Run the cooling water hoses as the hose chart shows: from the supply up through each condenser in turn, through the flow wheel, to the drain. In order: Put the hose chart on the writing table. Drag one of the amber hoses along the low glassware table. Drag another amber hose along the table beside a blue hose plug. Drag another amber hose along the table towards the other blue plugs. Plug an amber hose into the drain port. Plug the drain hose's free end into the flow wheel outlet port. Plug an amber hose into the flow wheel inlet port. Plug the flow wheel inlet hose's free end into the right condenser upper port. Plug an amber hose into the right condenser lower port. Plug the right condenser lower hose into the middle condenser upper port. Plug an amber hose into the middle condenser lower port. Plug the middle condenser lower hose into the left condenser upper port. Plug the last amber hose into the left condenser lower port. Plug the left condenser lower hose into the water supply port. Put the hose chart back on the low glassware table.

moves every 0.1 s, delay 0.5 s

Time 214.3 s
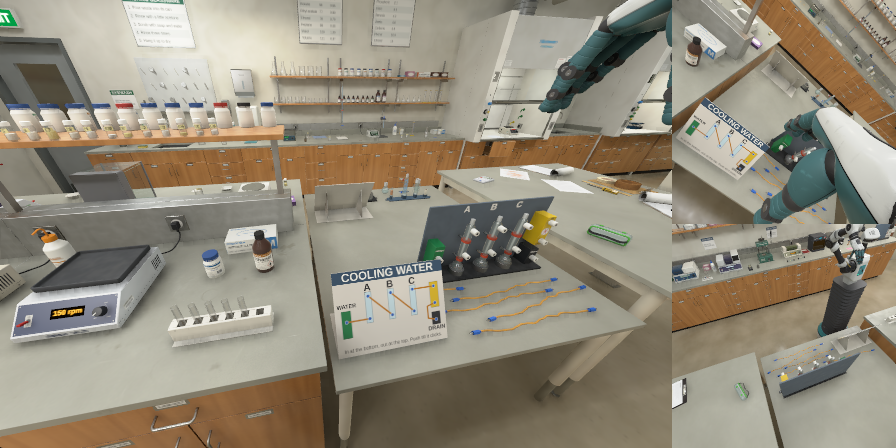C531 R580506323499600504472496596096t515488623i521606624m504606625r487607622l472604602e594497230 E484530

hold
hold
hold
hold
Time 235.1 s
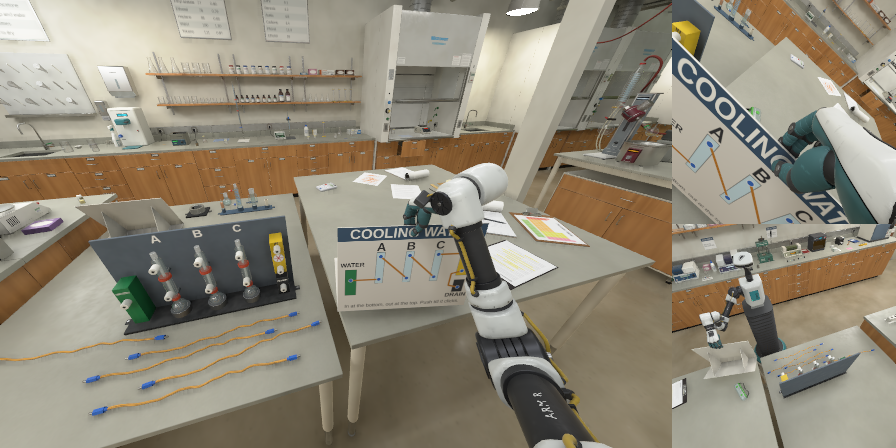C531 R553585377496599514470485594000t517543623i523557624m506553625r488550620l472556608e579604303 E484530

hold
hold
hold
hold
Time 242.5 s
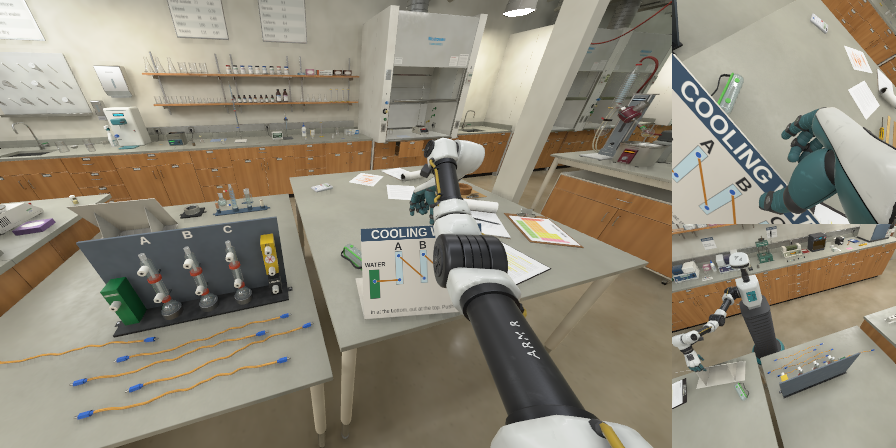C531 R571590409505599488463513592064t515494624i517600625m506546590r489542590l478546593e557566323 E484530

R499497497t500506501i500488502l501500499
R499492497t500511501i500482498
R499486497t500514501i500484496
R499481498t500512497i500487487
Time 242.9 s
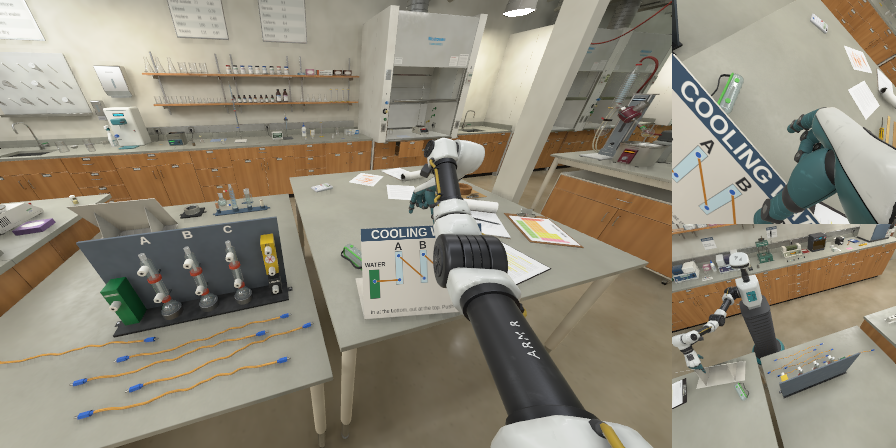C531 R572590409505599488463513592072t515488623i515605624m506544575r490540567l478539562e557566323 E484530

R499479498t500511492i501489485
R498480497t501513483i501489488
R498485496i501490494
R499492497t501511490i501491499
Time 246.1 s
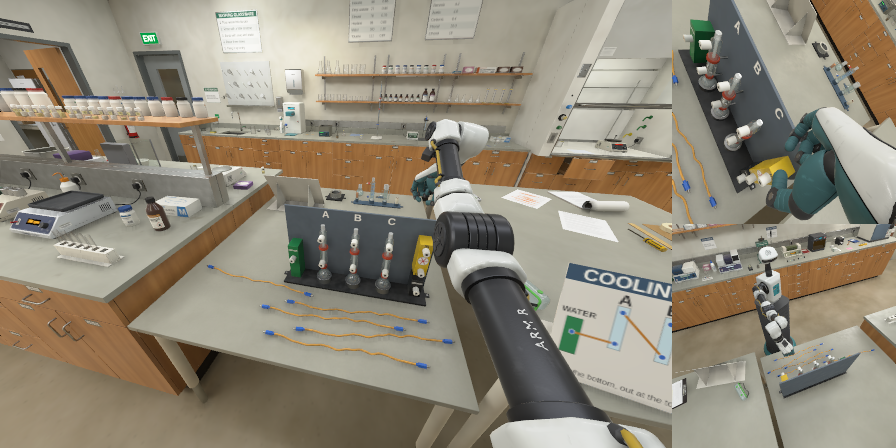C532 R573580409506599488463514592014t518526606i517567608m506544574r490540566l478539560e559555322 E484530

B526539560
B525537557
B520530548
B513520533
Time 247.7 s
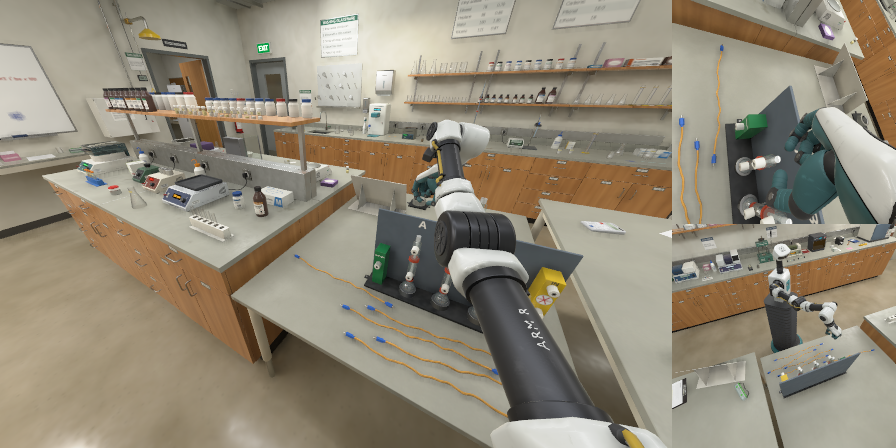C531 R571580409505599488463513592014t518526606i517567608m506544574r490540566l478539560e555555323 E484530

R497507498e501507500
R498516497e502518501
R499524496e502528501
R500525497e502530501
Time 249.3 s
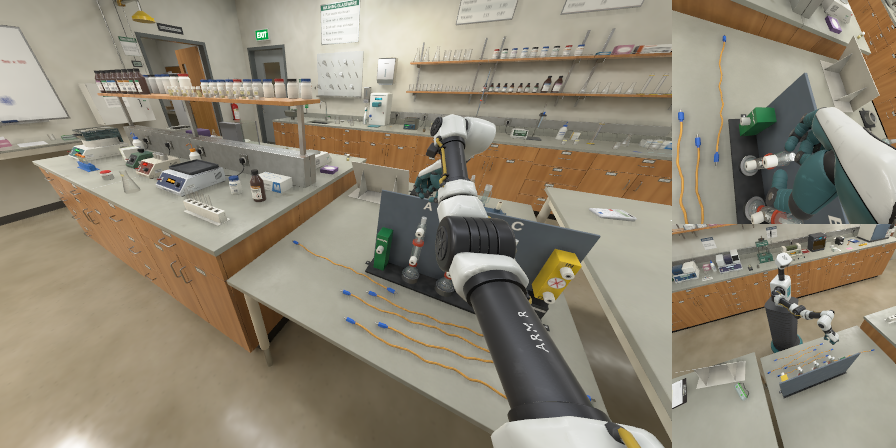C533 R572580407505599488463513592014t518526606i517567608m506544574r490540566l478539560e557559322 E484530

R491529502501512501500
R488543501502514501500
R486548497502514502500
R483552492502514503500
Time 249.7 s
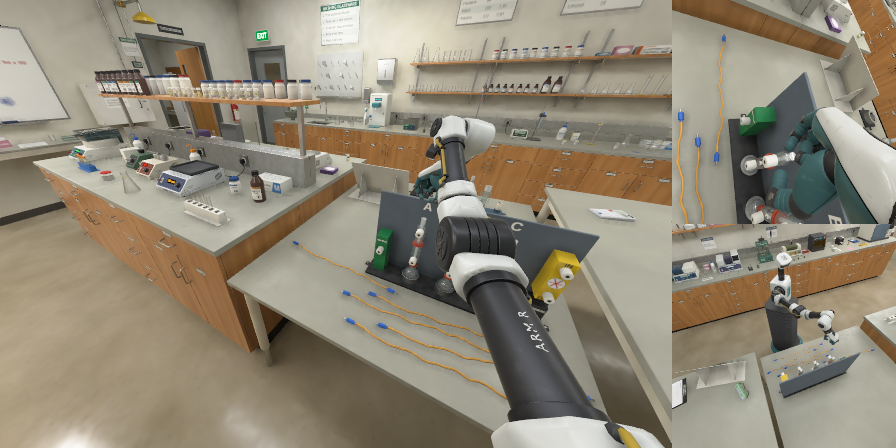C533 R572580407504599488467513593014t518526606i517567608m506544574r490540566l478539560e556558322 E484530

R483550489502513504500
R482550486503512505500
R482549485503511506500
R482549487503511507500
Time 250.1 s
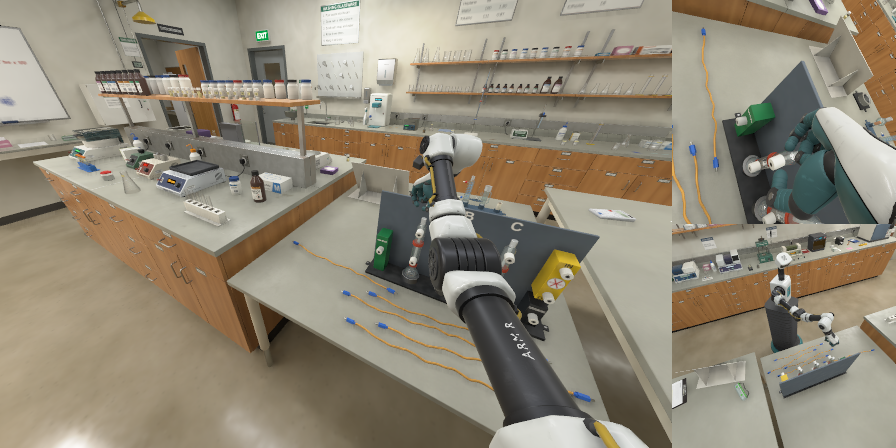C533 R568593409501599489483511598014t518526606i517567608m506544574r490540566l478539560e556579320 E484530

R483551490503512509500
R484552496504514510500
R485552501504515510500
R486550503505514511500
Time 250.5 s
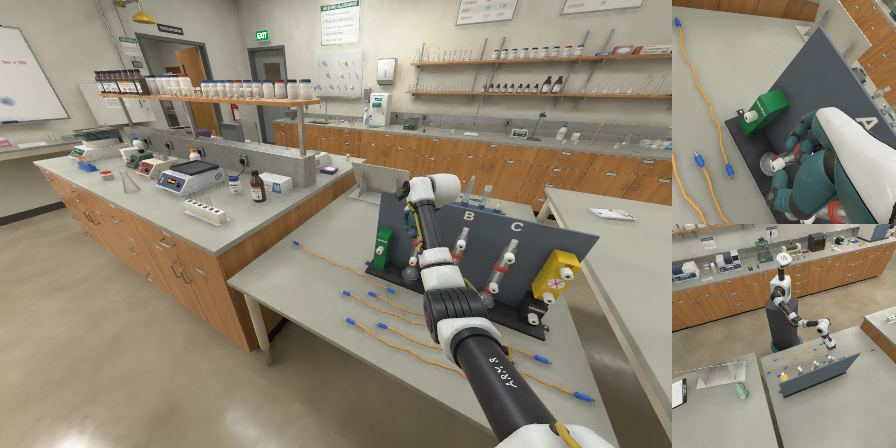C533 R561615404493600494500507600014t518526606i517567608m506544574r490540566l478539560e557602311 E484530

R486551503506514511500
R486552502506514511500
R484551500506513512500
R485545498506510510500
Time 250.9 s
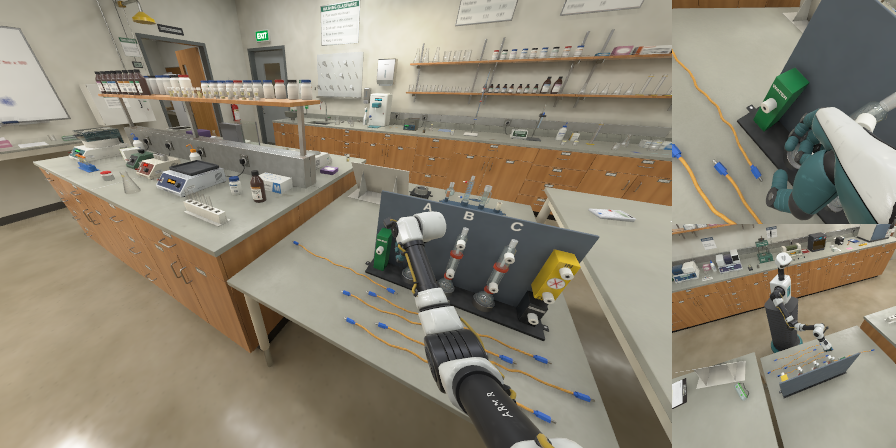C532 R554637402479598501519503598014t518526606i517567608m506544574r490540566l478539560e556616301 E484530

R487539497505507508500
R489530498503504505500
R493520499
R496509499501501501500
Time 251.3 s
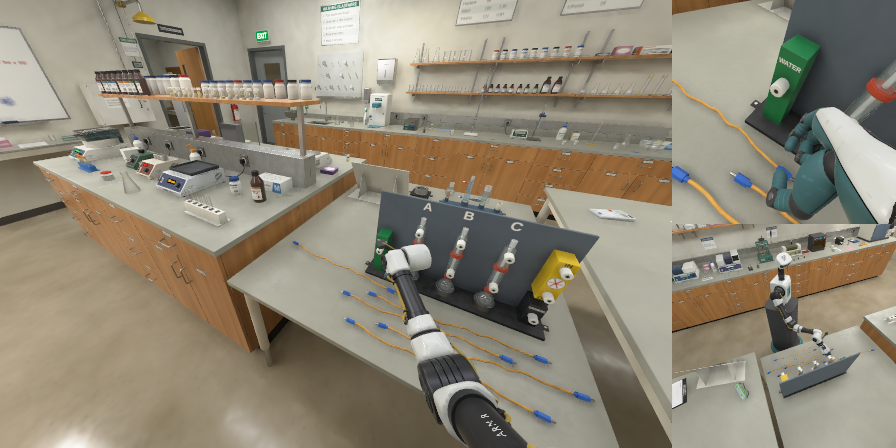C532 R547659405465593514538501593014t518526606i517567608m506544574r490540566l478539560e552624294 E484530

hold
hold
hold
hold
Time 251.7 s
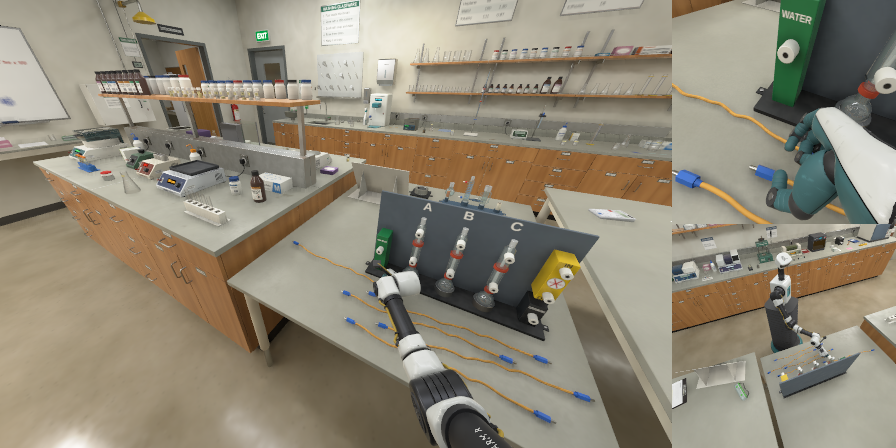C532 R542675405457588522546500589014t518526606i517567608m506544574r490540566l478539560e548626291 E484530

hold
R500498500
hold
R500498500
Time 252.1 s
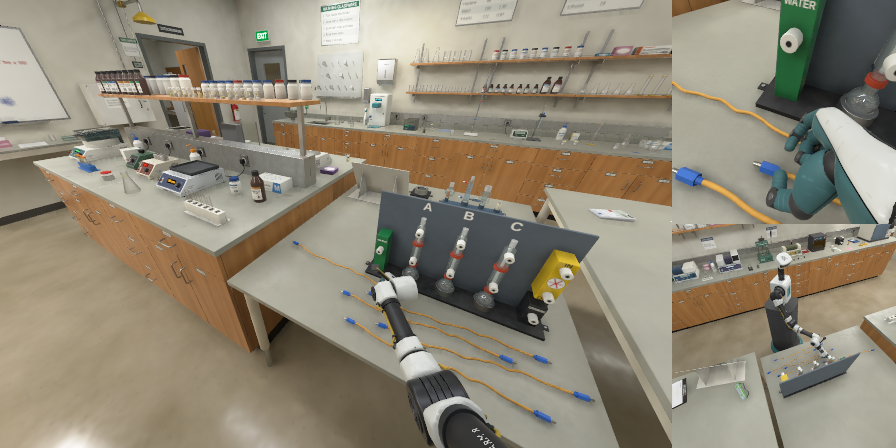C532 R542676405457587523546500589014t518526606i517567608m506544574r490540566l478539560e548626291 E484530

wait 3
R497506500
R495515502
R493521503
R493522503
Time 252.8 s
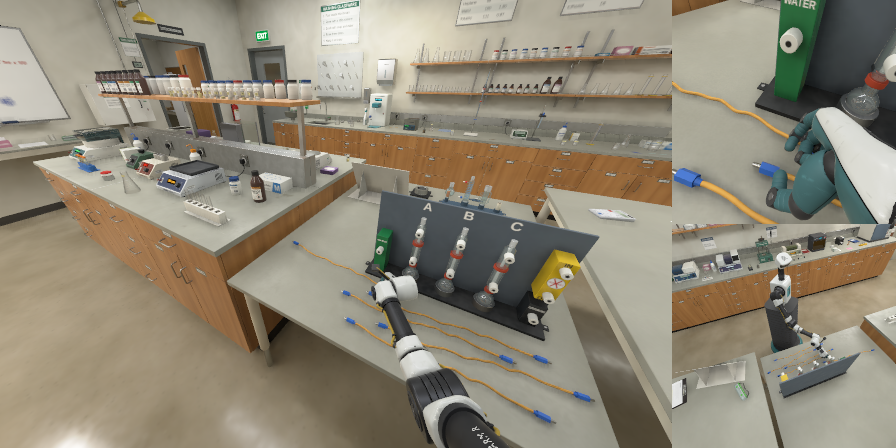C532 R542676405457587523546500589014t518526606i517567608m506544574r490540566l478539560e548626292 E484530

R494518501e492493511
R497511500e495496508
R499505499
hold
hold
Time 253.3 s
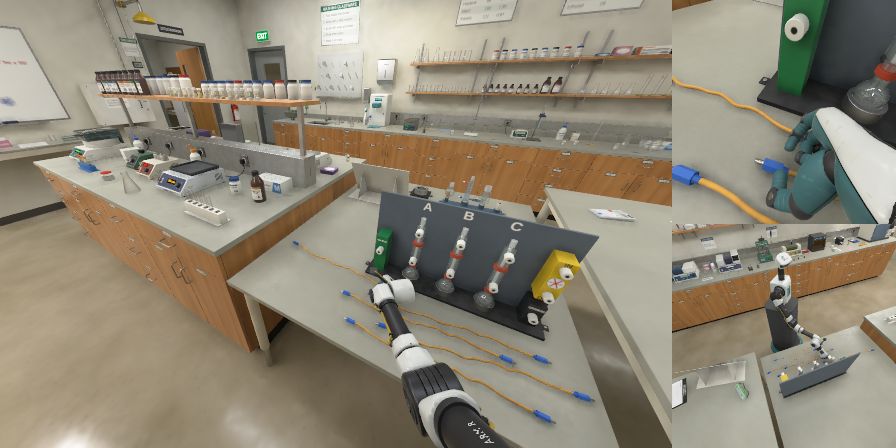C532 R540683406457587522546500589014t518526606i517567608m506544574r490540566l478539560e544623296 E484530

Rt499505501i500496501
hold
Ri501495500
R499502497t500503500i501495500
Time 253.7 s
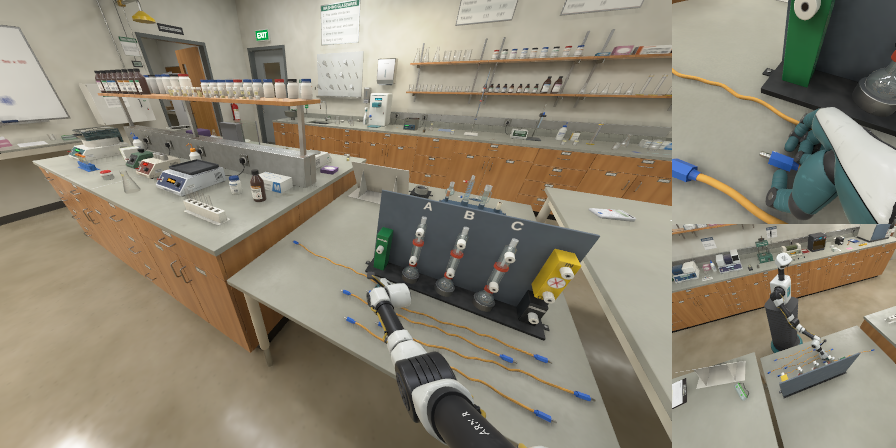C532 R539687407457587523546499589014t518526606i517567607m506544574r490540566l478539560e543621298 E484530

Ri501495500
Rt499497500i500495500
Rt499499500i500499500
Rt500508497i501492496m500500498r500500499l500500498
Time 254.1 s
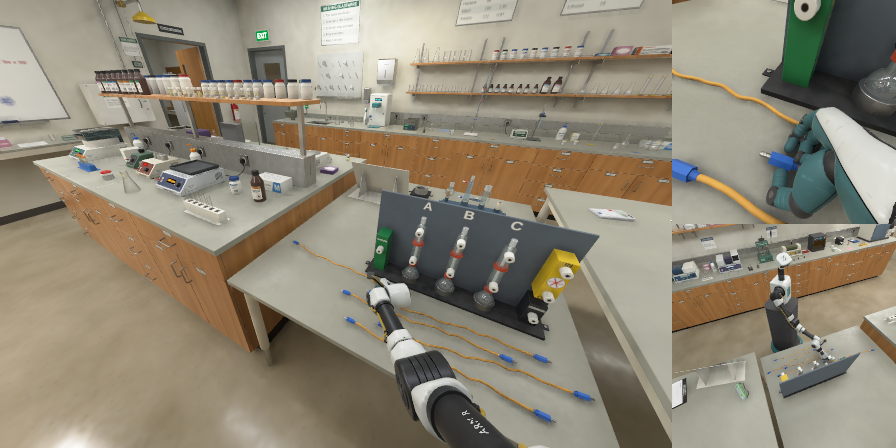C532 R539687408457587523546499589010t518529607i518564608m506544574r490540566l478539560e543621298 E484530

Rt501517493i503486491m500500497r500500497l501500497
Rt502522489i504481487m500500497
R499500497t502521489i504481488m500500497r500500497l501501497
R499496498m500500497r500500497
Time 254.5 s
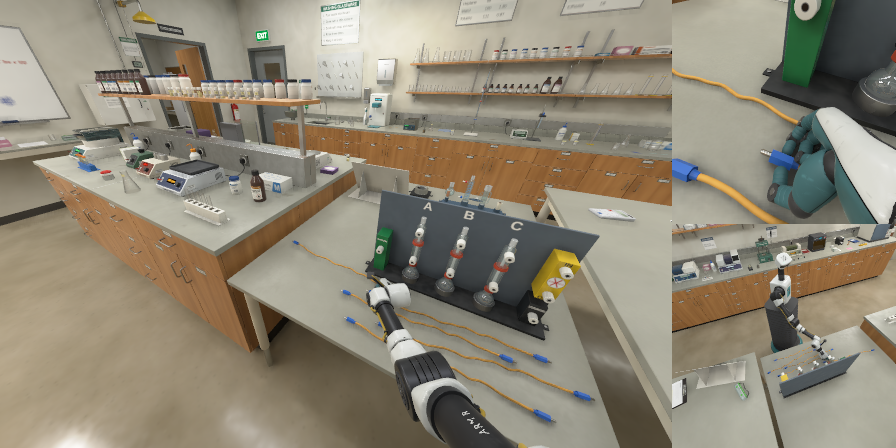C532 R539687407457587523546499589007t518529606i518559608m506544574r490540566l478539560e543621298 E484530

R500490498m500500497l501501498
R500481498i503483490m500500497r500500497l500500498
R500475498t501515492i502486493m500500497l500500498
R499476498t501510495i502490496m500500497r500501497l500500498
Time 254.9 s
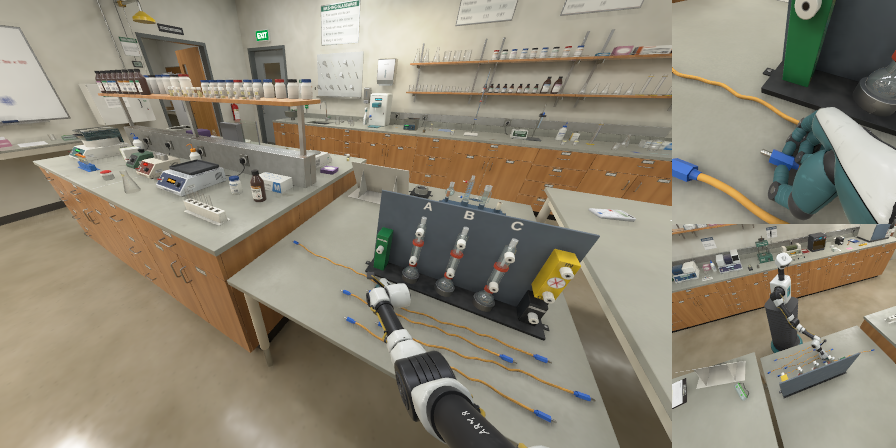C532 R539687407457587523546500589003t518532606i519557606m506544571r490540563l479539557e543621298 E484530

R499480499i501491496m500500497r500501497l500501498
R499488499m500500497l500501498
Rm500501498
Rm500501498r499501499l500501499
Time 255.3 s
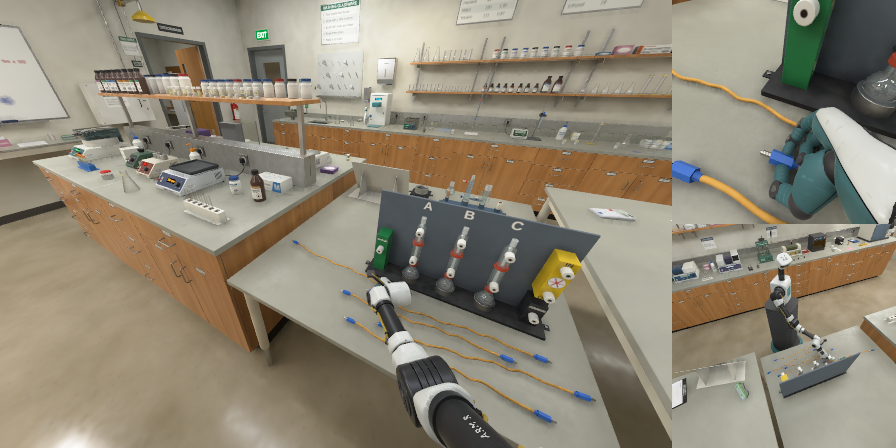C533 R539681406457587523546500589002t518533607i520557607m506544567r490540560l479540554e545624294 E484530

hold
hold
Rr500501499 B501501500
B505505500
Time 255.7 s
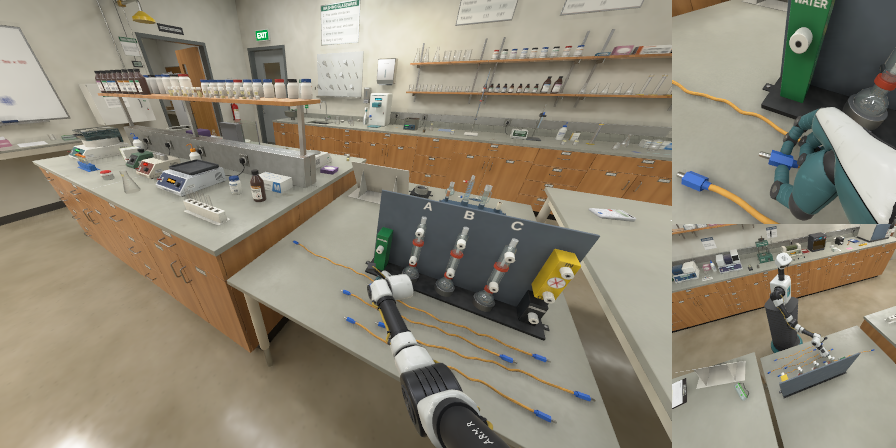C533 R539676407457587523546500589003t517533607i520557607m506544564r490541557l478541552e545625293 E484530

B511511500
B517516500
R496499501 B522521500
B527526500
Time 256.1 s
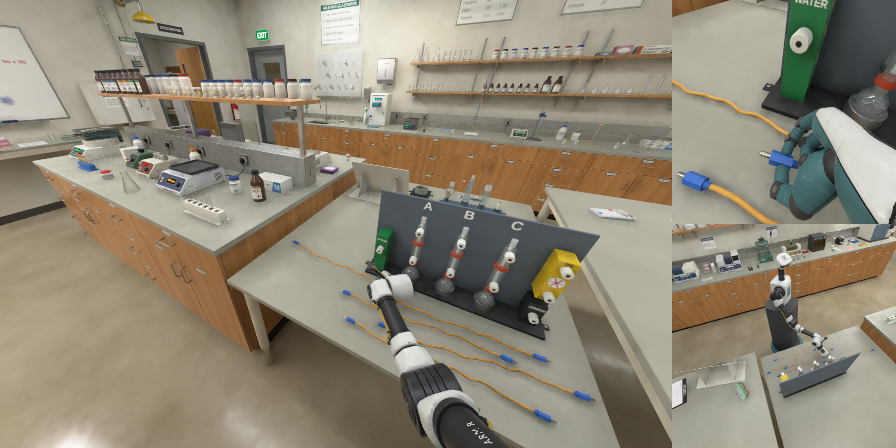C533 R539676407457587523546500589003t517533607i520557607m506545562r490542556l478542551e545625293 E484530

B531531500
B536535500
B540538500
B543541501
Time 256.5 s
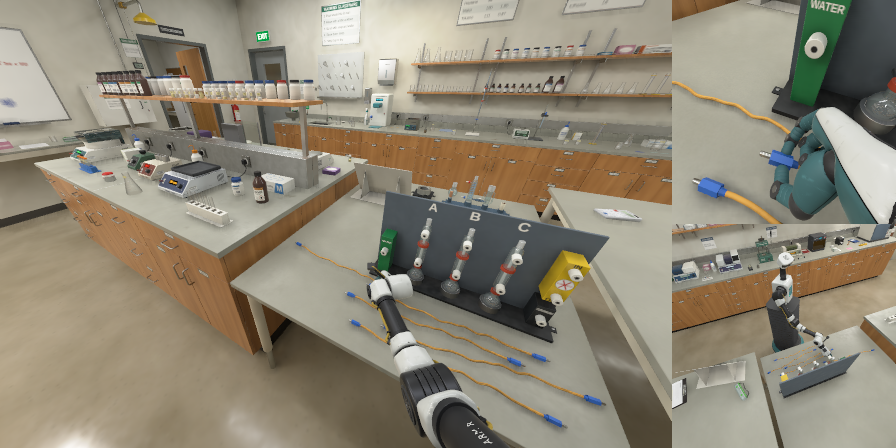C532 R538676407457587523546500589003t517533607i520557607m506545562r490543556l478542551e546625293 E484530

B545543501
B547545500
B547546500
B548548500
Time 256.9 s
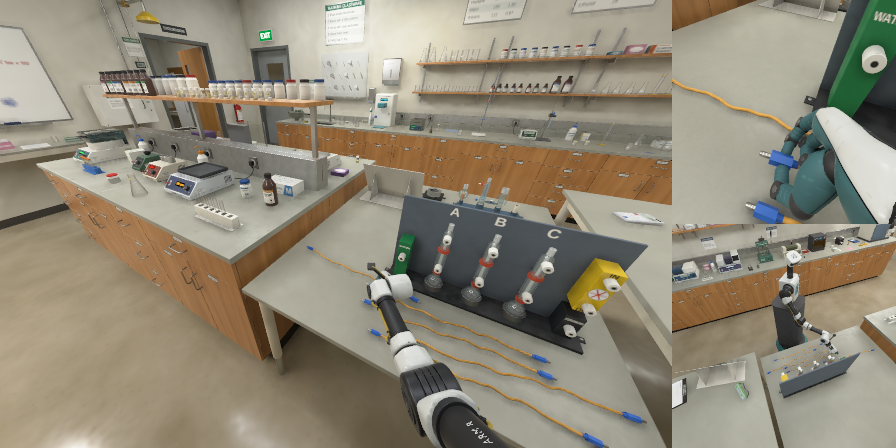C532 R538676407457587523546500589003t517533607i520557607m506545562r490543556l478542551e545625294 E484530

B548547500
B548546500
B546544500
B543541500
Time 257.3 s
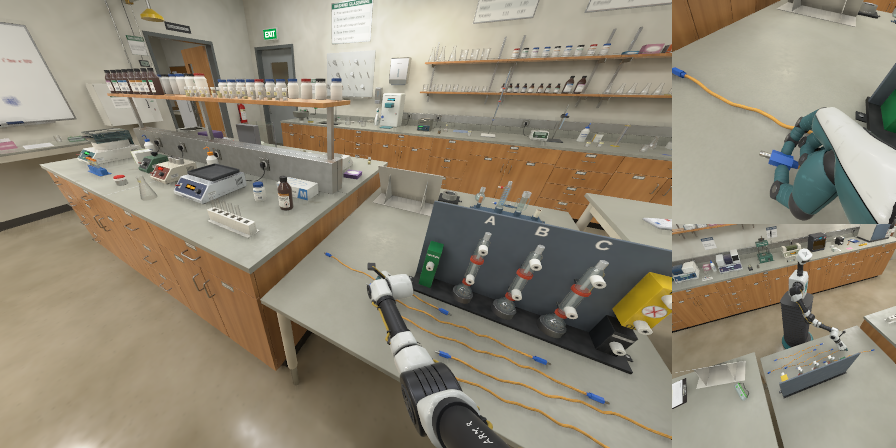C533 R539677407457587523546500589003t517533607i520557607m506545562r490543556l478542551e545624294 E484530

B541540500
B537536500
B533532500
B529528500
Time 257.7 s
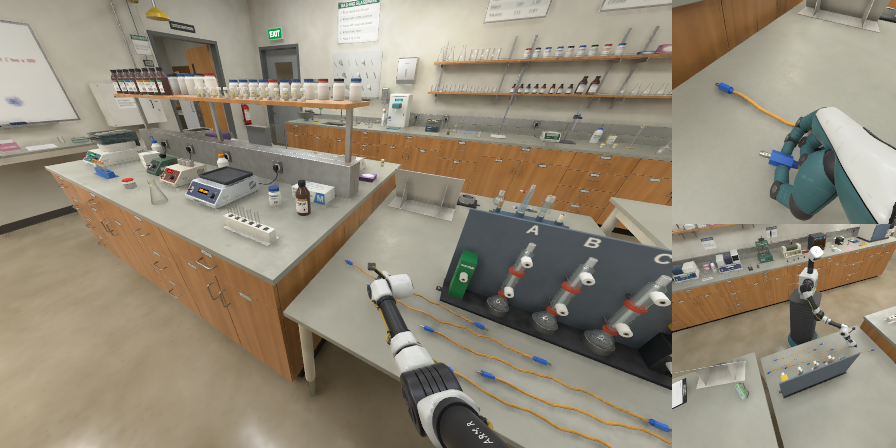C533 R539677406457587522546500589003t517533607i520557607m506545562r490543556l478542551e546624293 E484530

B524523500
B519518500
B514513500
B507507500
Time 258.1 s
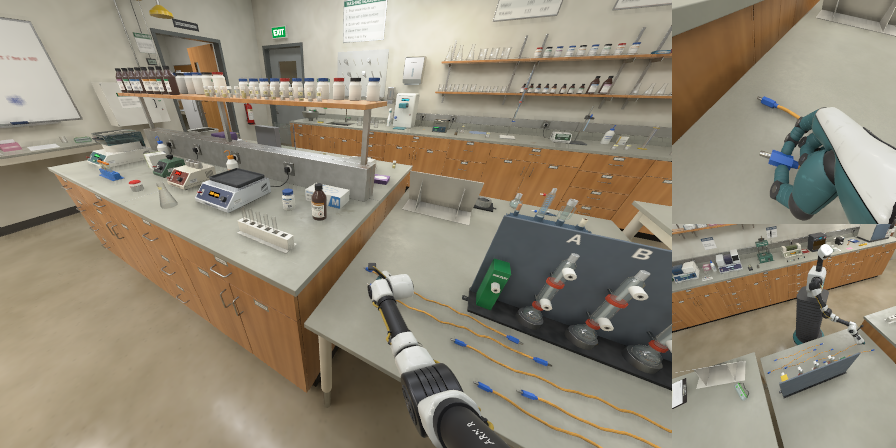C533 R540676406457587523546500589003t517533607i520557607m506545562r490543556l478542551e547625293 E484530

hold
hold
hold
hold
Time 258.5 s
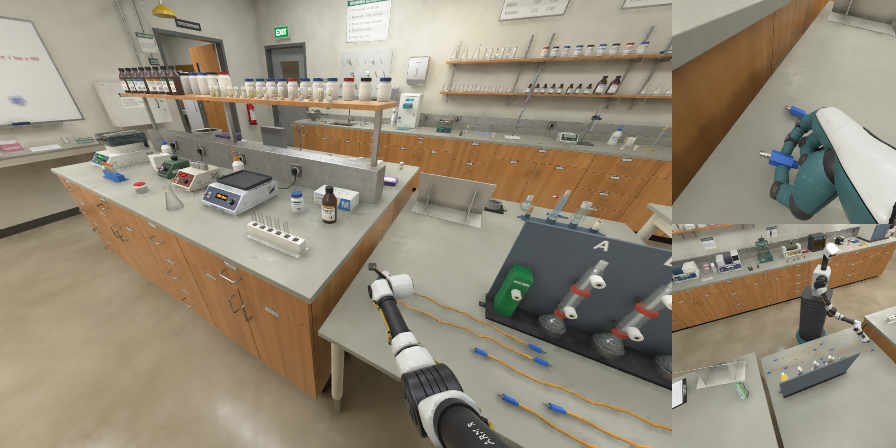C533 R540677406457587523546500589003t517533607i520557607m506545562r490543556l478542551e547625293 E484530

hold
R499498499
hold
E499500
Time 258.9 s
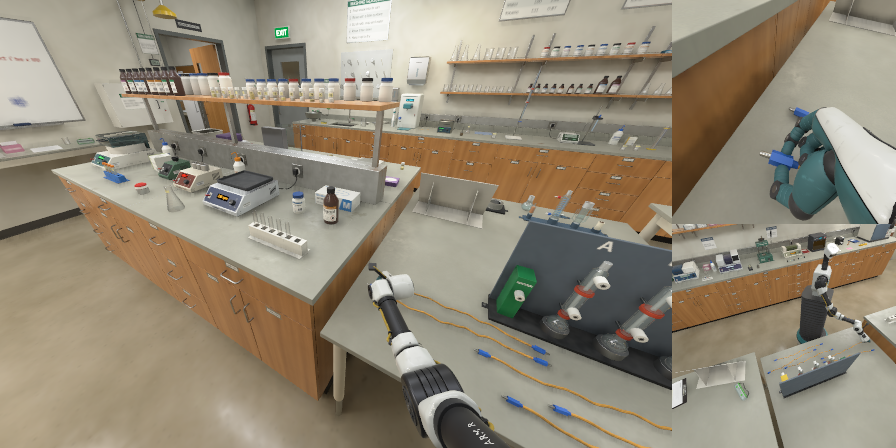C532 R539676407457587523546500589003t517533607i520557607m506545562r490543556l478542551e545625294 E484530

E485506
E457517
E422530
R499498499 E393541
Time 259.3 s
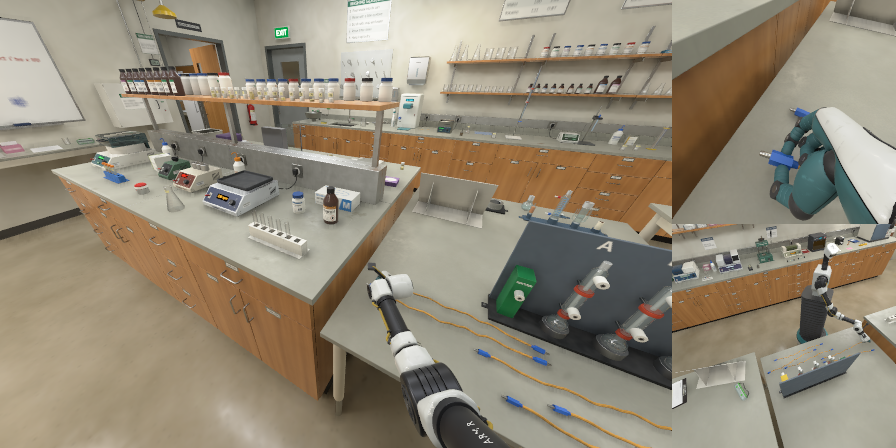C533 R539676406457587523546500589003t517533607i520557607m506545562r490543556l478542551e546625293 E484530

E375547
E374548
E389542
E419531
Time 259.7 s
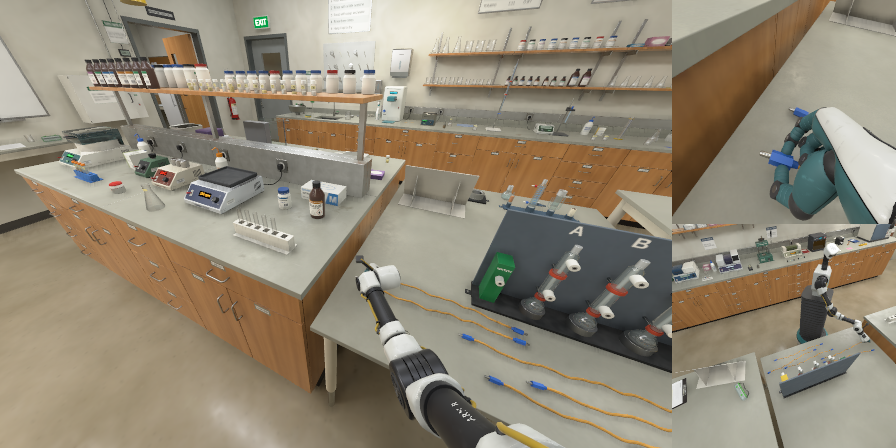C536 R512675410454587516533500595003t517533607i520557607m506545562r490543556l478542551e535623299 E475534

hold
hold
hold
hold
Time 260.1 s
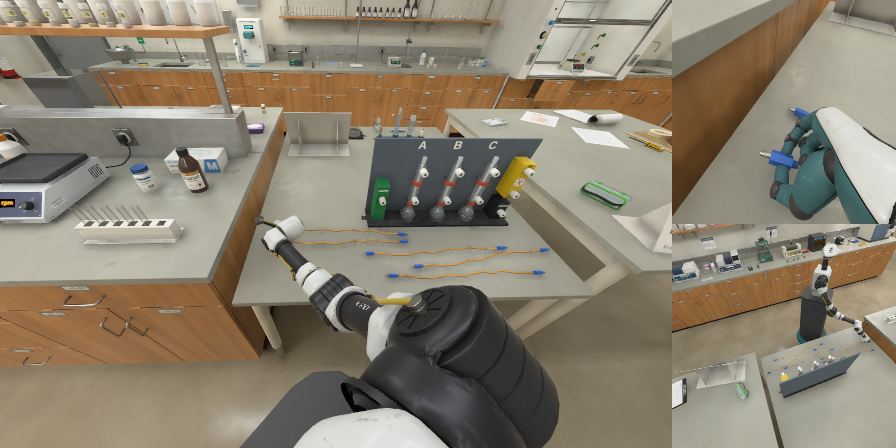C547 R417671392452587490480500598003t517533607i520557607m506545562r490543556l478542551e493619308 E445545

hold
hold
hold
R504499495500501499500
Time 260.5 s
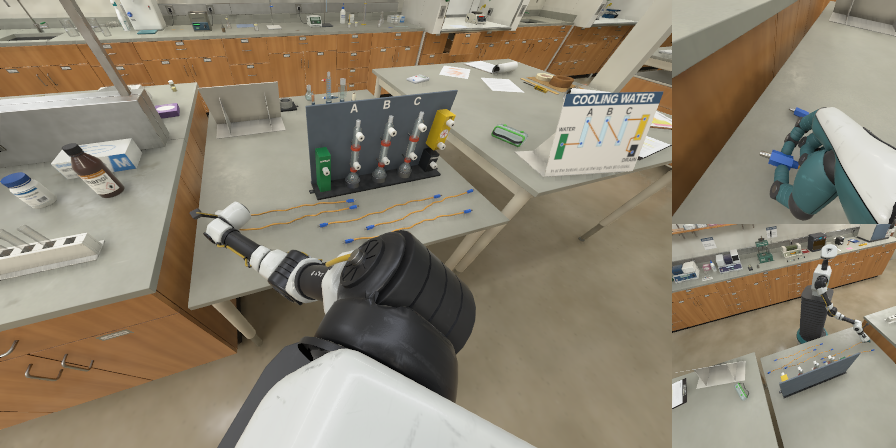C550 R392669378454587483465500594003t517533607i520557607m506545562r490543556l478542551e480617307 E436549

R508501493501502499500
R511505501501505498500
R512509513501507496500
R509513516501506496500
R507517511501504498500
R504516504
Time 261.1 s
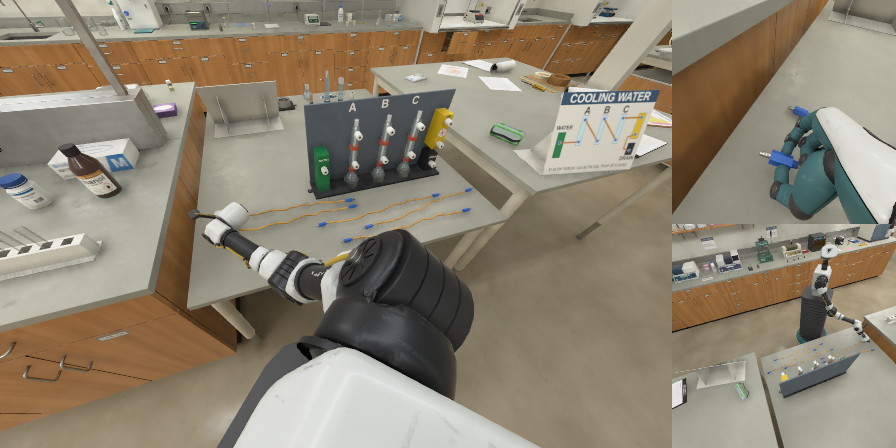C550 R393670376455588484466500594003t517533607i520557607m506545562r490543556l478542551e482619305 E436549

R502511500501501500500
hold
R501499498
Rt501510494
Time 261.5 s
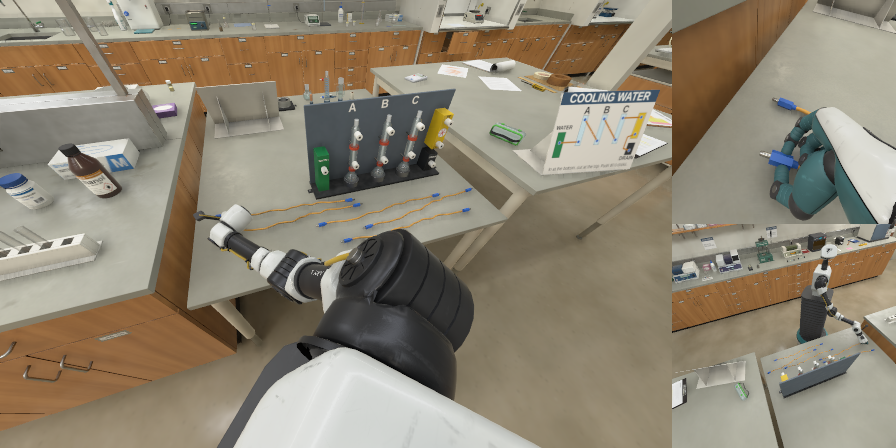C550 R397676382458590488474501597003t517533607i520557607m506545562r490543556l478542551e479617307 E436549

hold
hold
Rt500505497i500495498
Rt500500501i500499500
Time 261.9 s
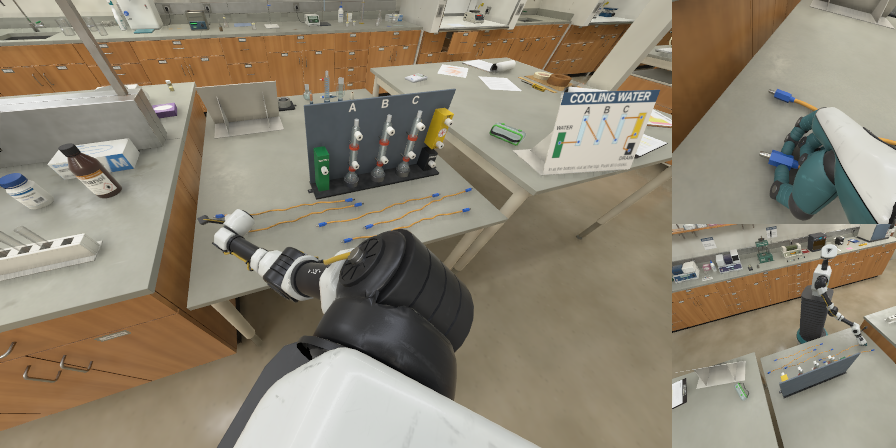C550 R397679382458590489475500597003t517533607i520557607m506545562r490543556l478542551e478616307 E436549

Rt500498500i500502500
Rt500495501i500503500
Rt499492499i499509499m500499503r500499502l500499501
Rt500492499i499509499m500499507r500497503l500499503
Rt499493500i498506500m500498507r500498506
